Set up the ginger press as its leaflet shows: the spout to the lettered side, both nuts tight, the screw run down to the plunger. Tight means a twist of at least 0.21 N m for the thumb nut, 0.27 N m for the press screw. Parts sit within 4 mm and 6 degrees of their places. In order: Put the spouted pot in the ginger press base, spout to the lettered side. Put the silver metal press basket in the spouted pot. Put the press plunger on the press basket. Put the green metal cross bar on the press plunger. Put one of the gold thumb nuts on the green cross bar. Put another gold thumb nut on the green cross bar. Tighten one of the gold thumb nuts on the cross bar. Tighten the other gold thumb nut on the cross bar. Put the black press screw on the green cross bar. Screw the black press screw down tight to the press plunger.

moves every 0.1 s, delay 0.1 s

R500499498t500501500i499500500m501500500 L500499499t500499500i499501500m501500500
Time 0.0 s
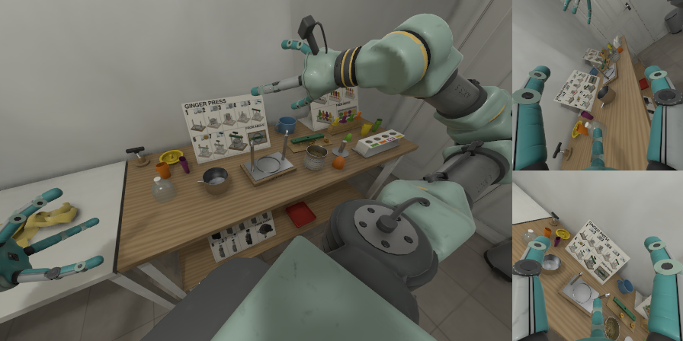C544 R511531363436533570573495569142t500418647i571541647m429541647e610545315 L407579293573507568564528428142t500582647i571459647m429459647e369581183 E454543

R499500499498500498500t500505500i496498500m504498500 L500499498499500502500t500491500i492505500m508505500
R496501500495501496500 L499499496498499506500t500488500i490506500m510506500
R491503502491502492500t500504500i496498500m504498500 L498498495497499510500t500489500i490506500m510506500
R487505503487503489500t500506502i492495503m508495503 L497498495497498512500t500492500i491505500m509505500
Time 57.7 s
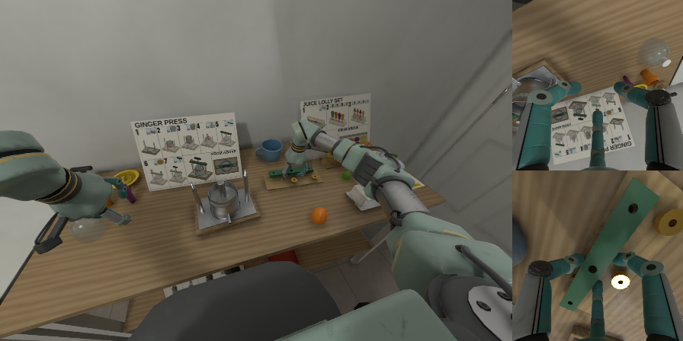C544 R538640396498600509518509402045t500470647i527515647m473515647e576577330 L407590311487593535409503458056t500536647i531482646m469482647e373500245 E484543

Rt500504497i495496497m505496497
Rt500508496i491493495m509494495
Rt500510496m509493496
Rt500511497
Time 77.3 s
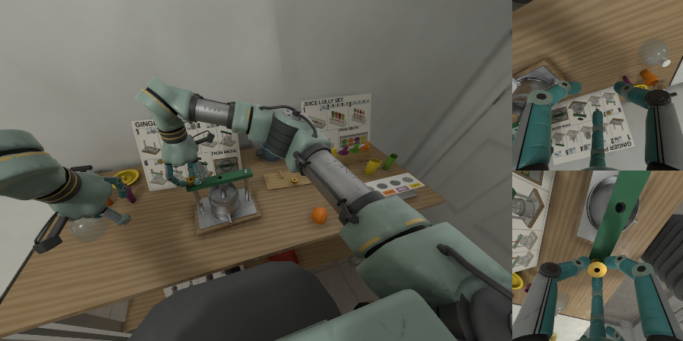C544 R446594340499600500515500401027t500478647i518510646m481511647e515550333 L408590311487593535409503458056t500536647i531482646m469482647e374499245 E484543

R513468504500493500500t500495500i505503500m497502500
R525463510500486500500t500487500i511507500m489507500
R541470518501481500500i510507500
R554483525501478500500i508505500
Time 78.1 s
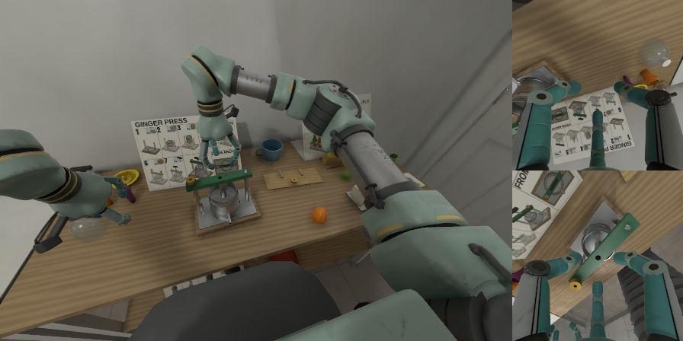C544 R471583352499600500550501414055t500464647i531518646m469518646e536539337 L407590311487593535409503458056t500536647i531482646m469482647e374500245 E484543

R563510528500477499500
R564511528500477499500
R564512528500477499500
R563513528500477500500
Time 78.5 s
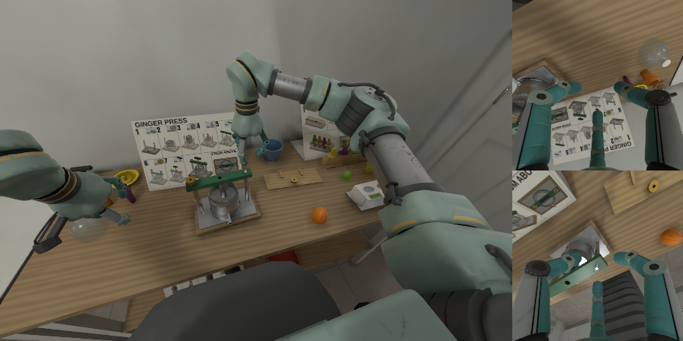C544 R495587364500600500574500433056t500464647i531518646m469518646e559540337 L407590311487593535409503458056t500536647i531482646m469482647e374500245 E484543

R562516528500476500500
R561519527500476500500
R559524526500476500500
R557529525500477500500
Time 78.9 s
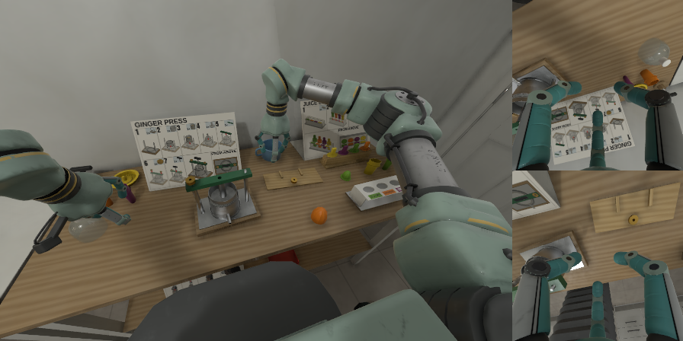C544 R513593373500600500589500454056t500464647i531518646m469518646e571541335 L407590311487593535409503458056t500536647i531482646m469482647e374500245 E484543

R553535524501477500500
R549542522501477500500
R542549518501477500500
R535555515500477500500
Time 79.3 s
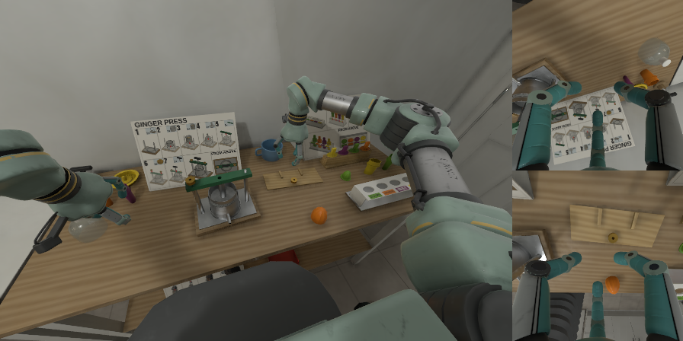C544 R531606381499600500598501480056t500464647i531518646m469518646e581546332 L407590311487593535409503458056t500536647i531482646m469482647e373500245 E484543

R525558510500477499500
R517556507501479499500e498535500
R508545503501485500500e497528500
R503532500501491500500e496521500
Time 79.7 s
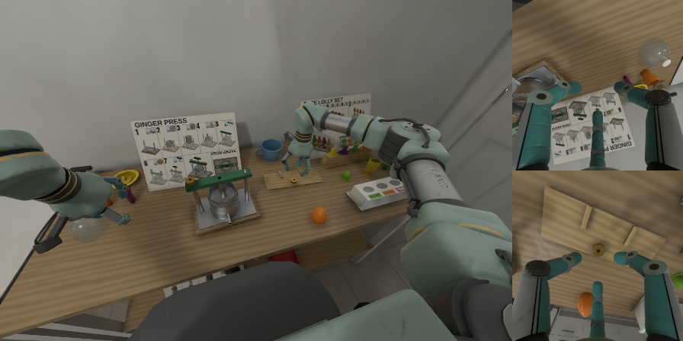C544 R540628385500600500600500508056t500464647i531518646m469518646e584559330 L407590311487593535409503458056t500536647i531482646m469482647e373500245 E484543

R501518499
hold
hold
hold
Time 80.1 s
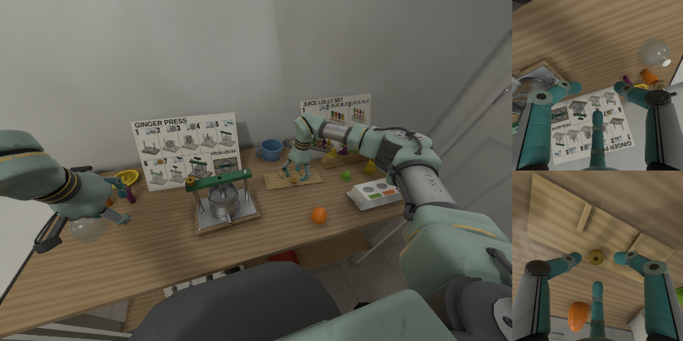C544 R540633385500600500599500511056t500464647i531518646m469518646e583562330 L407590311487593535409503458056t500536647i531482646m469482647e373500245 E484543

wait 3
R499499498
R497498497
hold
hold
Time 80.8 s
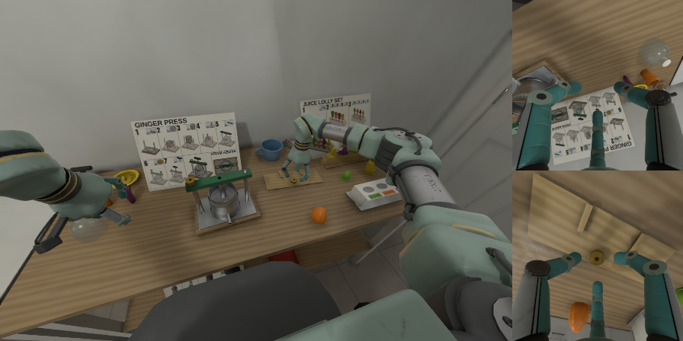C544 R540633385500600500599500511056t500464647i531518646m469518646e583562330 L407590311487593535409503458056t500536647i531482646m469482647e373500245 E484543

hold
R500503499500499500500t500502500i499500500m501499500
R500508499t500505500i496498500m504498500
R500516499t500505500
R500520499t500505500i496498500m504498500
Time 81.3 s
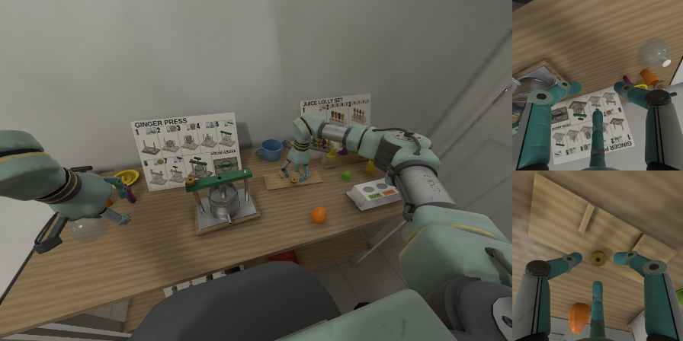C544 R539635385500600500599500512051t500467647i529517646m471517646e583563331 L407590311487593535409503458056t500536647i531482646m469482647e373500245 E484543

R499519499t500501500i499500500m501500500
R499515498t500504499i495497499m505497499
R500508499t500501500i498499500m502499500
R500503498500500501500t500503499i497498499m503498499
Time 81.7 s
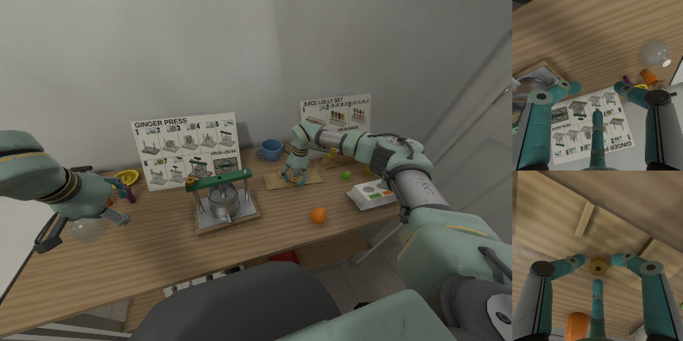C544 R539641385500600500599500512043t500471646i526515646m474515646e582566330 L407590311487593535409503458056t500536647i531482646m469482647e373500245 E484543

Rt500499500i501500500m499500500
Ri500500501m499500501
R500498499m499500501
Rt500503501i498499501m502499501 L501499500t500495500i497502500m504502500
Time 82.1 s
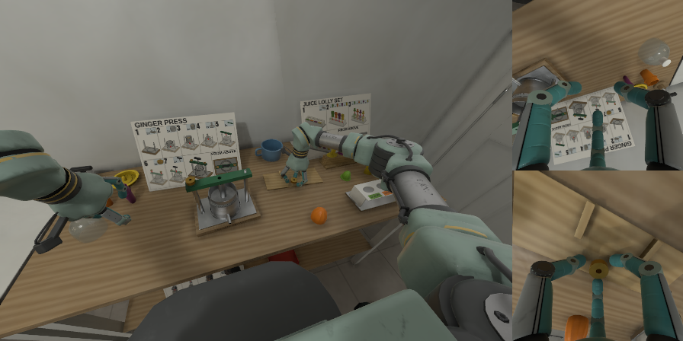C544 R539642385499600500599501512042t500471646i525515646m475515646e582567330 L407590311487593535409503458056t500536647i531482646m469482647e373500245 E484543

Rt500510500i491495500m509495500 L507498504499500499500i496502500m505503500e502505510
Rt500503499i495497498m505497498 L515496511497500498500t500495500i496502500e503508519
Rt500502500i497498500m503499500 L527493521496499497500t500499500i499501500m501501500e506514532
Rt500501500i499499500m501499500 L537491530495499496500t500496499i496503499m505503498e509519544
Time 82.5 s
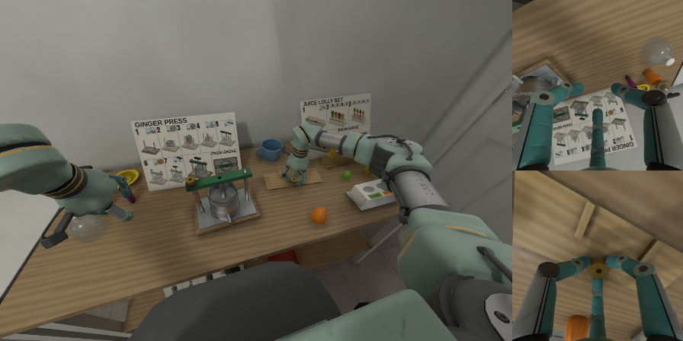C544 R539641385499600500599501512030t500477646i520511646m480511646e582567331 L410589313488594533409503458046t500531647i527484646m473485647e374500248 E484543

Rt500505499i495497498m505497498 L547490536495498495500t500498500i498501500m502501500e515522553
Rt500508497i491495496m509495496 L551490540494498494500t500497499i497502499m504502499
Rt500506498 L553490541492498493500t500500501i500500501m499499501
L552490541490498494500
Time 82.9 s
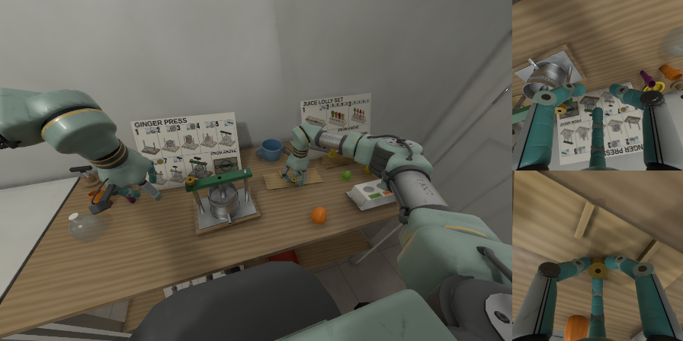C544 R539642385499600500599501512025t500480645i518510645m482510645e582567330 L428586327493597525411505455040t500528646i525486646m476486646e382506268 E484543

Rm507497498 L548494538486498494500
L542500533483499495500
L529507523484499496500
R500497499 L517511512488500497500
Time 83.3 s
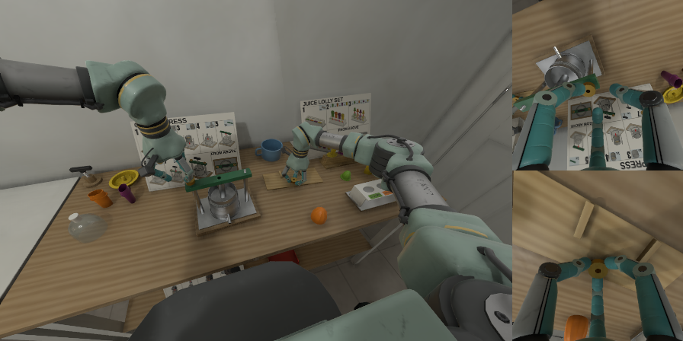C544 R539642385499600500599501512024t500480646i518510645m482510646e582567330 L443586339499600506412502452042t500529647i526485647m475485647e398509284 E484543

R499489498 L506510504
R498479497500498499500 L501506500497500499500
R494463495500494499500
R490450493500489500500
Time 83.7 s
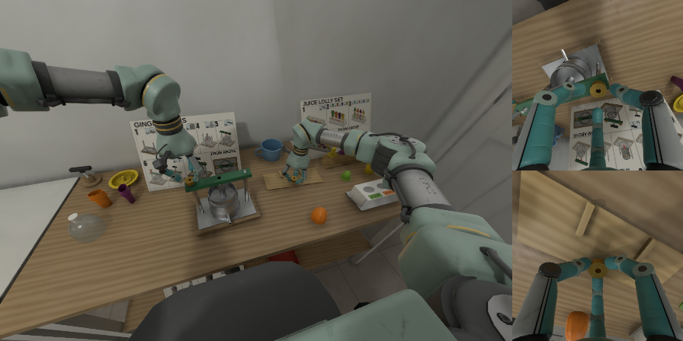C544 R539638384500600500599500513024t500480646i518510645m482510646e582565330 L445588340500600500412500452042t500529647i526485647m475485647e400512287 E484543

R481442488500486500500
R472441482500484500500
R463444477500483500500
R458448474500483500500
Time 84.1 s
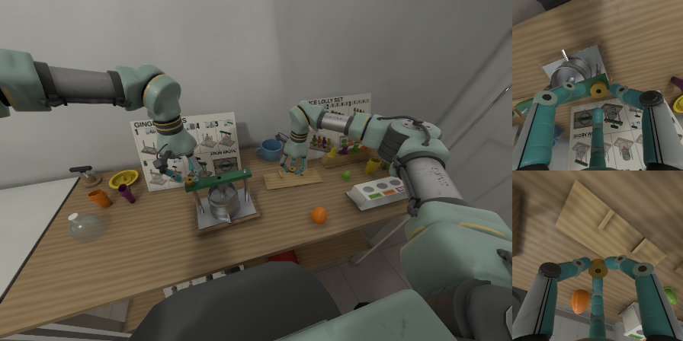C544 R530617380500600500595500532024t500480646i518510645m482510646e582552331 L445589340500600500412500452042t500529647i526485647m475485647e401512287 E484543

R454453472500483500500
R452456471500483499500
R450458470500483499500
R449459470500483500500
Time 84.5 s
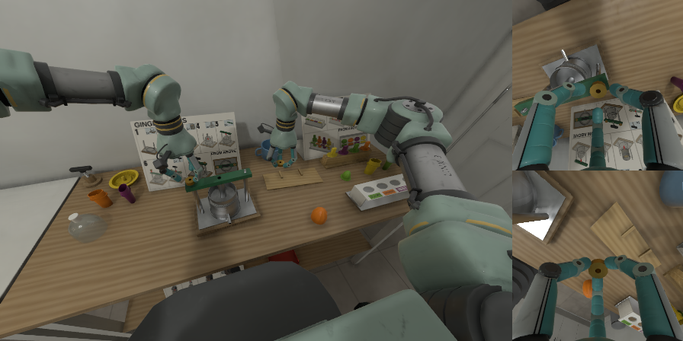C544 R515602371500600500586500550024t500480646i518510645m482510646e575542333 L445589340500600500412500452042t500529647i526485647m475485647e401512287 E484543

R449460469500483500500
R449461469500483500500
R450465470500484500500
R452471472499485500500e460485503
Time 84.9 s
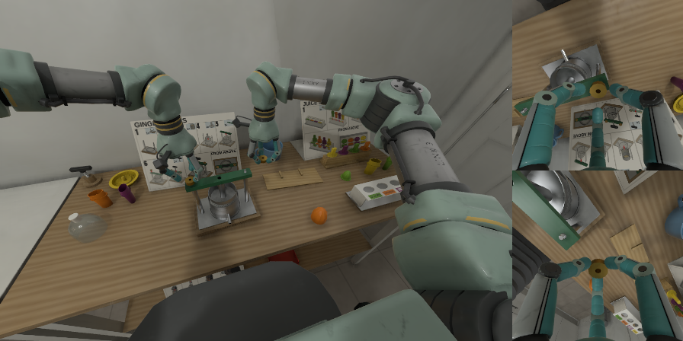C544 R497589360500600501574499567024t500480646i518510645m482510646e563533335 L445589340500600500412500452042t500529647i526485647m475485647e401512287 E484543

R464485478499489500500
R476498485499492500500
R489505492500496500500
R496504496
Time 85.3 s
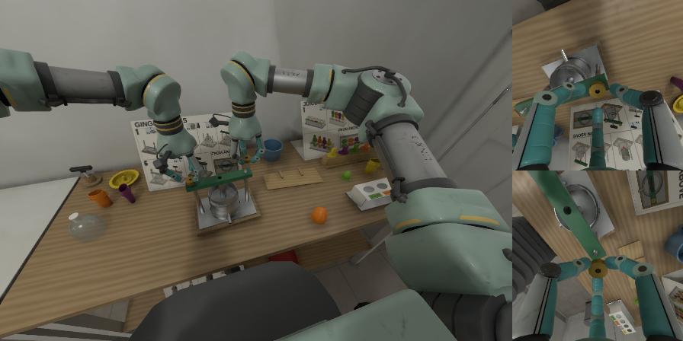C544 R488586355501600500567500574024t500480646i518510645m482510646e556531335 L445589340500600500412500452042t500529647i526485647m475485647e401512288 E484543

hold
R500499498
hold
hold
hold
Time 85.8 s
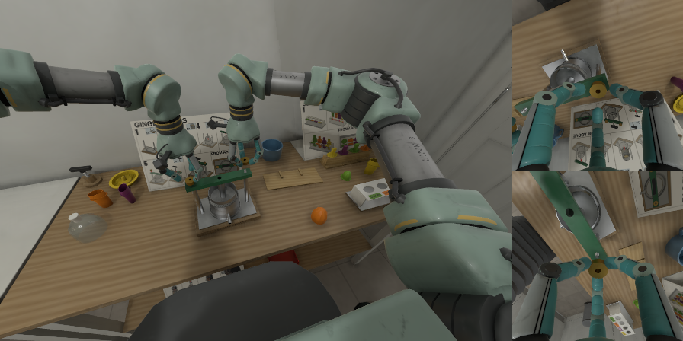C544 R487587354500600500566500575024t500480646i518510645m482510646e554532336 L445589340500600500412500452042t500529647i526485647m475485647e401512288 E484543

R500502499 L500503498
R500506498 L500506498501500501500
R500511497 L500510497
R500513497500500501500 L499510498
R500513498 L499510498
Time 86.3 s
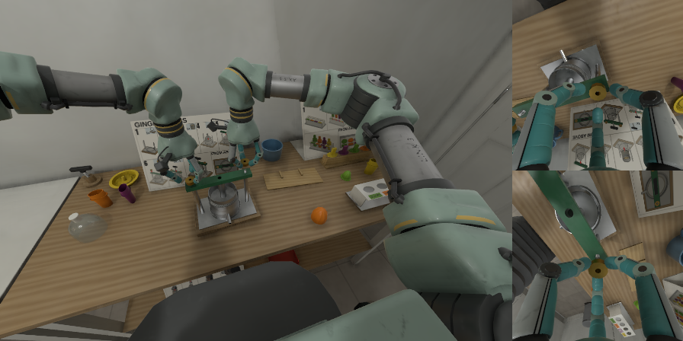C544 R487589354500600500566500575024t500480646i518510645m482510646e554534336 L445590340500600500412500452042t500529647i526485647m475485647e401513288 E484543

R500511498 L500508499
R500509499 L500505498
R500507498
L500500498
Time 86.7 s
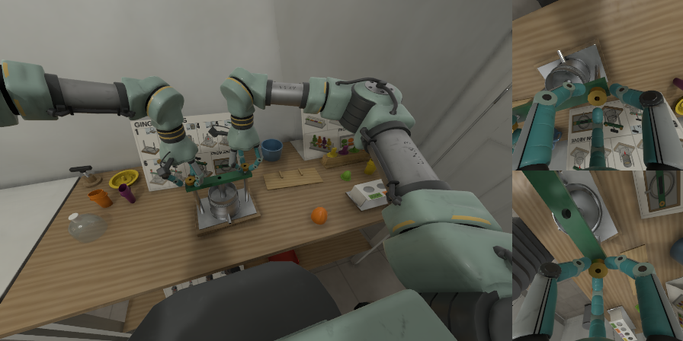C544 R486594354499600500566500575024t500480646i518510645m482510646e555537336 L445594340499600500412500452042t500529647i526485647m475485647e400515288 E484543

R500501498
hold
hold
Rt500508497i489495496m512494494 Lt500493500i492505500m508504500
Rt500511495i484492493m516491491 Li490505500m509505500
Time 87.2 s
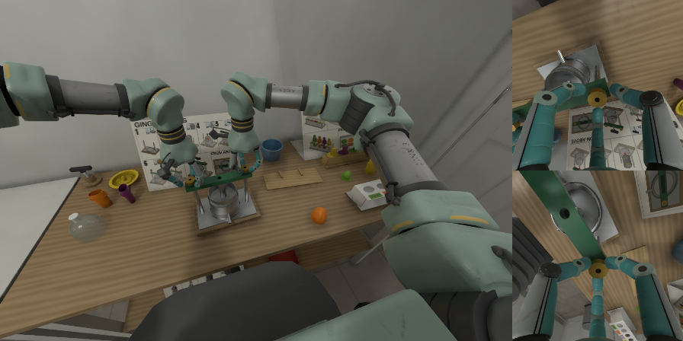C544 R486595354499600500566500575024t500481646i518510646m482510646e555538337 L445594340500600500412500452040t500528647i525486647m475486647e400515289 E484543

Rt500511495i484492492 Li495503500m505503500
Rm516491491 Lt500496499i497501499m503502499
Lt500494498i494503497m506503497
Lt500490496i489507494m511507494
Lt500490496i487508494m513508494
Lm512507494
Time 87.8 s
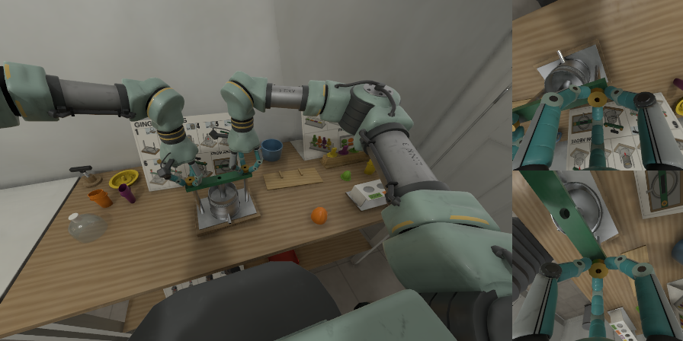C544 R486595354499600500566500575023t500481645i517510646m483510645e555538337 L445594340499600500412500452024t500520646i517490646m483490646e400515289 E484543

R500498499500506500500 L500498498500507500500t500491496
R500498499500516500500 L500498498500520500500i487507494m512507494
R500499499500531500500 L500498498500536500500t500490496
R500499499500543499500 L500498499500551500500m514506494
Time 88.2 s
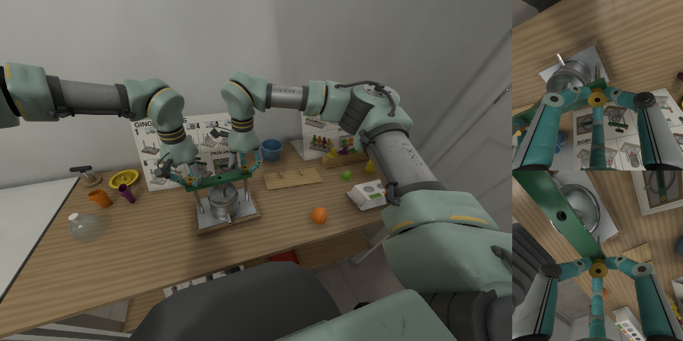C544 R486595354499600500574501568023t500481645i517510646m483510645e555538337 L445594340500600500407500464023t500520646i516490646m482491646e400515289 E484543

R500499499500552499500 L500498499500560500500i488509493
R499499499500555500500e497514502 L500498499500565500500
R500499499500556500500 L500498498500567500500t500490495i487510493m515506493
R500498499500556500500 L500498498500567500500t500488495i486510492m517507492
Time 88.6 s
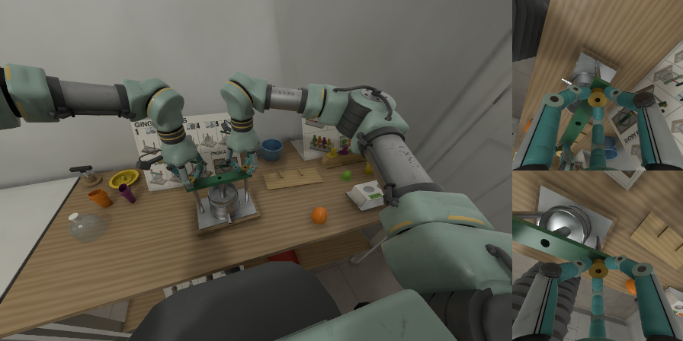C544 R486595354500600500600501506023t500481645i517510646m483510645e555542337 L445594340500600500409500542023t500520646i516490646m482491646e400516289 E484543

R500498499500556499500 L500498498500567500500
R500499499500557499500 L500498498500567500500
R500499499501557500500i484492492m517493491e494516502 L500498498500567500500
R500499499501557500500 L500498498500567500500t500489495m516506493
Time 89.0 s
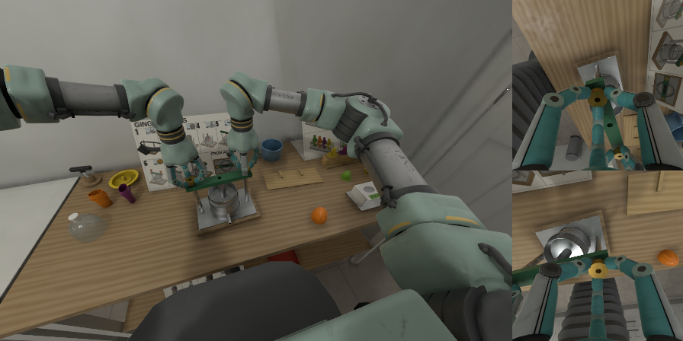C544 R486595354500600500586500449023t500481645i517510646m483510645e554544337 L445594340500600500457500590023t500519646i516490646m482491646e400516289 E484543

R500499499500556500500 L500498498500567500500
R500498499500556500500 L500499498500567500500i487509493m515505493
R500499499500556500500 L500499498500567500500
R500498498500557500500 L500499498500567500500
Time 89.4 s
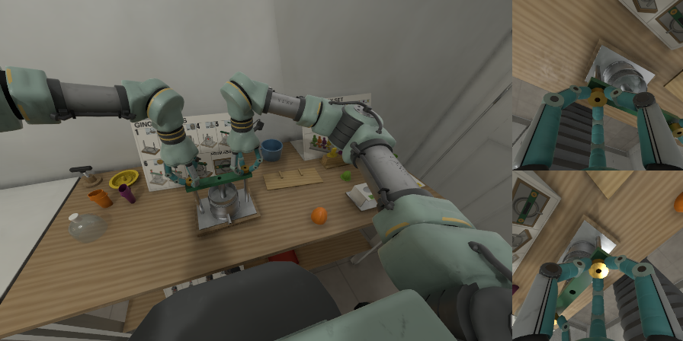C544 R486595354500600500536500407023t500482645i518510646m483510645e553550338 L445595340500600500535500594023t500520646i517490646m483491646e399517289 E484543

R500499498500557500500 L500498498500567500500
R500499498500556500500m515491491e496505501 L499498498500567500500
R500499498500556500500 L499498498500567500500
R500498498500556500500e498498501 L499499498500567500500
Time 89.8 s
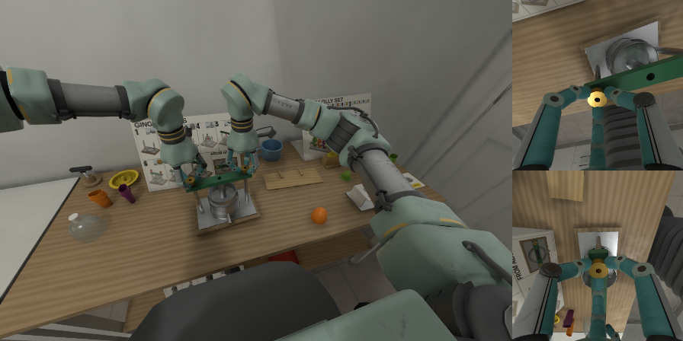C544 R486595354500600500462500407023t500481645i518510646m484510645e552553338 L445595340500600500595500531023t500520646i517490646m483490646e399517289 E484543

R500498498500557500500 L500499499500567500500
R500498498500557500500e499499501 L500498499500567500500
R500499498500557500500e498500501 L500498499500567500500
R500499498500556500500 L499498499500567500500
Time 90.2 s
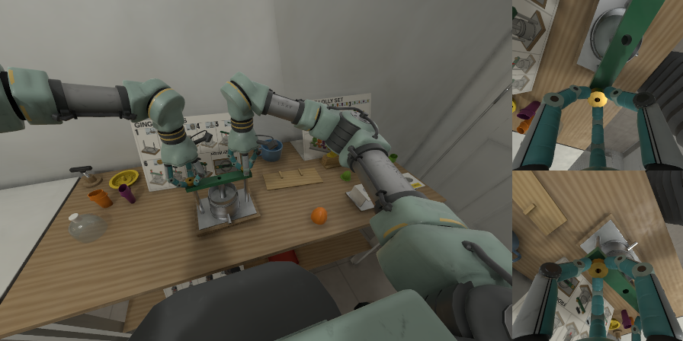C544 R487595354500600500413500452023t500481645i518509646m483509645e553553338 L445595340500600500589500454023t500519646i517490646m483490646e399517289 E484543

R500498498500556500500e499500501 L499498499500567500500
R500498498500556500500 L500499499500567500500
R500498498500552500500i483493491m515493492 L500499499500562500500
R500499498500546500500 L500498499500554500500
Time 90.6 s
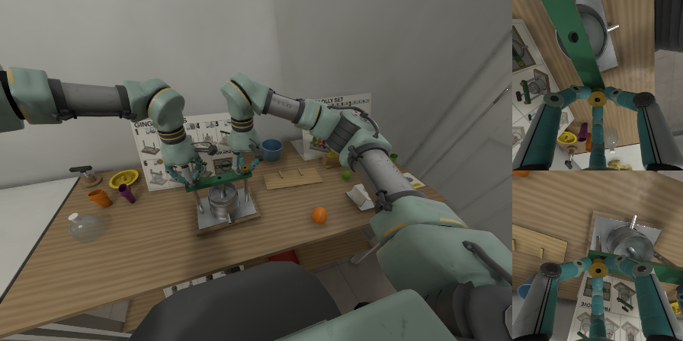C544 R487595354500600500401500515023t500481645i518510646m483510645e552554338 L445595340499600500531500405023t500520646i517490646m483490646e399517289 E484543

R500499498500533500500 L500498499500539500500
R500498498500519500500 L500498499500522500500
hold
hold
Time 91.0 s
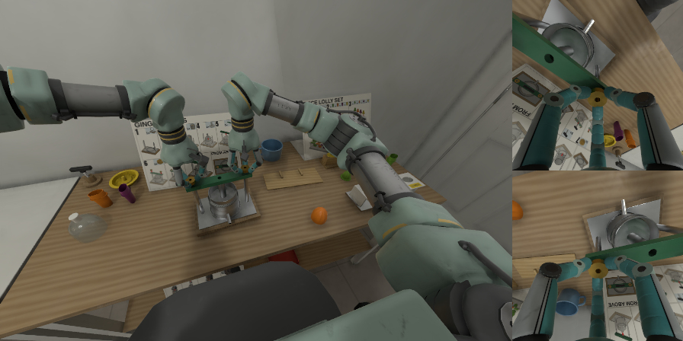C544 R487595354500600499410501544023t500481645i517510646m483510645e552556338 L445595340499600500496500400023t500520646i517490646m483490646e399517289 E484543

hold
R499499499501493500500t500508496i487494494m512494494 L500498498500493500500t500492496i490506495m511503495
R499499499501483500500t500503499i495498498m504498498 L500498498500484500500t500497499i497502499m504501499
R500498499501465500500t500499500i501500500m500501500 L500498499500467500500t500501500i501500500m499500500
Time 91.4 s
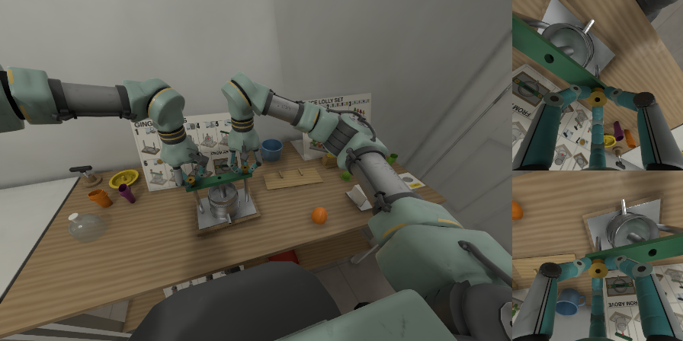C544 R487595354500600500409501540023t500481645i517510646m483509645e552556338 L445595340499600500500500400023t500520646i517490646m483490646e399517289 E484543

R500498499500449500500t500498500i502501500m499502500 L500498499500451500500t500502500i501499500m498500500e503500502
R500498499500438500500t500497500i503501500m498503500 L500499499500440500500t500503500i502498500m497499500
R500499499500433500500t500497500i503501500m498503500 L500499499500436500500t500504500i503497500m496498500
R501498499500432500500i503501500 L500499498500435500500t500505500i505496500m495497500
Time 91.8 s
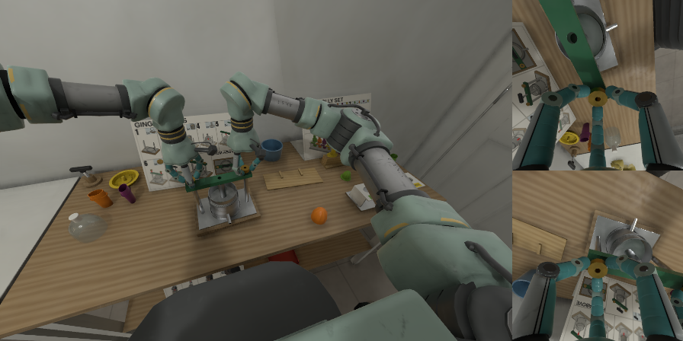C544 R487595354501600500404501472030t500477646i520512646m480511645e553550338 L445595340500600499561500421030t500523647i520489647m480488646e400517289 E484543

R500499498500432500500t500498500 L500499498500434500500i504497500m496498500
R500498498500432500500t500497500i502501500m498501500 L500499498500434500500
R500498498500432500500t500497501m498501501 L500499498500434500500
R500498499500432500500i502501501m498501501 L500499498501434500500
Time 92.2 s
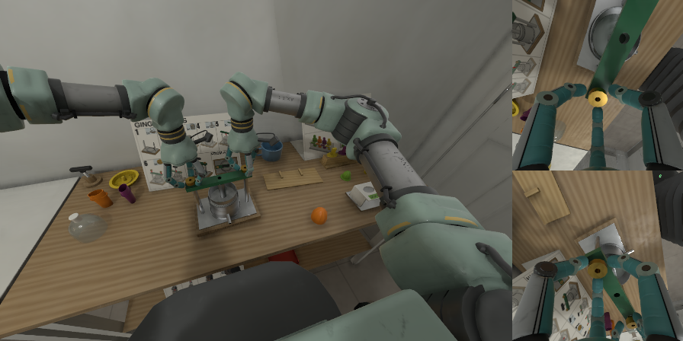C544 R487595354500600500454501411035t500474646i522513646m478513646e554544338 L445595340500600499599500487039t500527647i524486647m477487646e399517289 E484543

R500498499500432500500t500498501 L500499498501435500500e502499501
R500499499500433500500 L500499498500435500500
R500498499500433500500 L500498499500435500500
R501498498500432500500 L500498499500434500500
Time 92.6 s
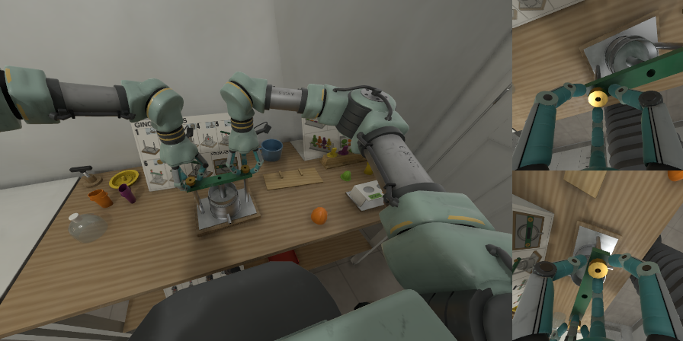C544 R487595354500600500532500405038t500473647i524513647m477513646e555539337 L445595340501600500580500561039t500527647i524486647m477486647e399516289 E484543

R500498499500432500500 L500498499500434500500
R500498499500432500500 L500499499500434500500
R500498499500432500500 L501499498500434500500
R500498498500432500500e497494499 L501499498500435500500
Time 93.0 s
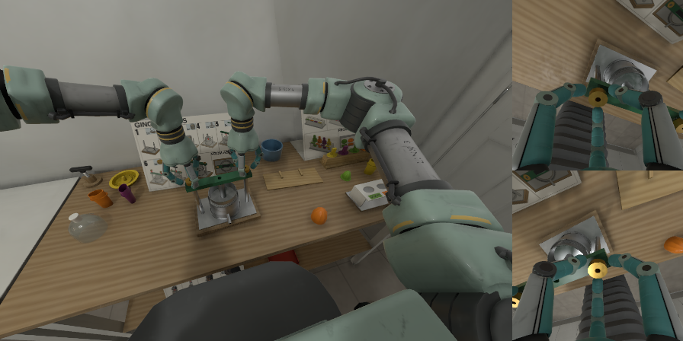C544 R487595354500600500586500449038t500473647i524513647m477513646e555536336 L445595340501600500523500597039t500527647i524486647m477486647e399516289 E484543

R500499498500432500500 L501499498500435500500
R500499498500432500500 L500499499500435500500
R500498499500432500500 L500498499500434500500e504499502
R500498499500432500500 L500498499500434500500
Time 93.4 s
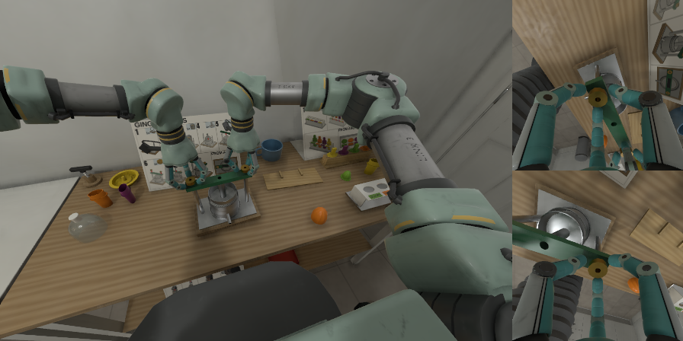C544 R486594354500600500593500537038t500473647i524513647m477513646e555532335 L445594340501600500440500580039t500527647i524486647m477486647e399516289 E484543

R500498499500432500500 L500498499500434500500
R500498499500432500500 L500499498500434500500
R500498498500432500500 L500499498500434500500
R500499499500432500500 L500499498500435500500
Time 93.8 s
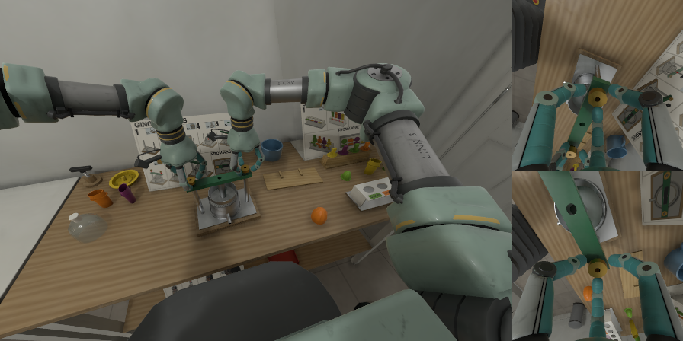C544 R486594354500600500547500588038t500473647i524513647m477513646e554529335 L445594340500600501403500524039t500527647i524486647m477486647e400515289 E484543

R501498499500433500500 L500499499500436500500
R501499499500441500500 L500499499500443500500
R501499498500452500500 L500499499500453500500
R500499498500470500500 L500499499500471500500
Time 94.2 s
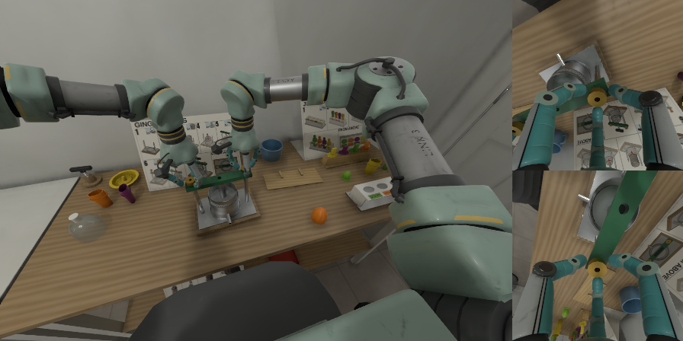C544 R487594354500600500467500594038t500473647i524513647m477513646e554526334 L445594340500600501415500448039t500527647i524486647m477486647e400515289 E484543

R500498498500485500500 L500499499500486500500
hold
hold
R500499499
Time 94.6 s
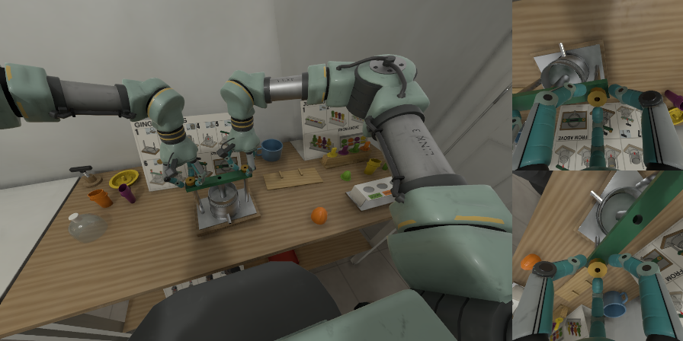C544 R486594354500600500455500589038t500473647i524513647m477513646e554526334 L445594340499600500422500438039t500527647i524486647m477486647e400515289 E484543

Rt500505500i496498500m503498500 Lt500496500i496502500m503502500
Ri495497500m504498500 Lt500495500i495503500m504502500
Rt500505500 Lt500495500m504502500
Rt500505500i495497500m504498500 Lt500495500i495503500m504502500
Rm504498500 Lt500496500i496503500m504502500
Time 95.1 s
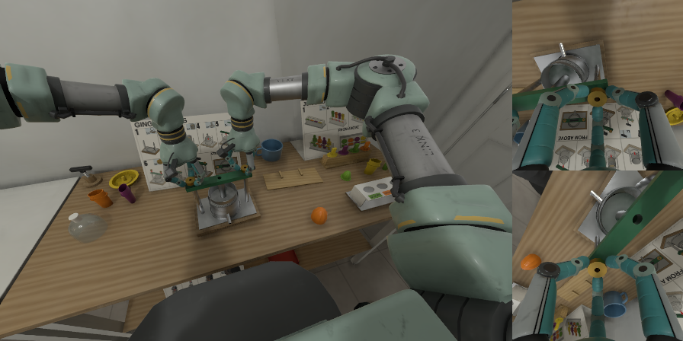C544 R486594354500600500455500589028t500478647i519511647m481511646e554526334 L445594340499600500422500438029t500522647i520489647m480489647e400515289 E484543

Rt500504498i495498498m504498498 Lt500497499i496502498m503502499
Rt500508496i490494494m510494495 Lt500494497i491505495m508505496
Rt500512494i485491491m514491492 Lt500492496i488507494m511507494
R500498499500502500500m514491492 L500498498500502500500
R500498499500513500500t500513494i485492492m515492492 L500498498500512500500t500492496i488507494m511506494
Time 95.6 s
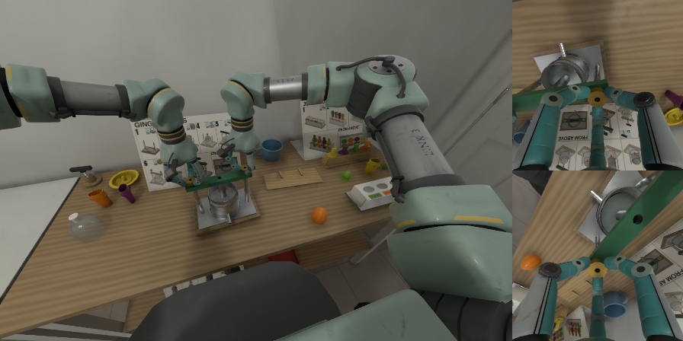C544 R486595354500600500455500589024t500479646i517509646m483510646e554526334 L445595340500600500422500438024t500519646i518490646m483490646e400515289 E484543

R500498499500528500500m515492492 L500498498500526500500
R500498499500544500500 L500498498500543500500i489508494
R500498499500556500500m514490492 L500498498500554500500
R500498499500563500500i484493491e500511503 L500498498500561500500
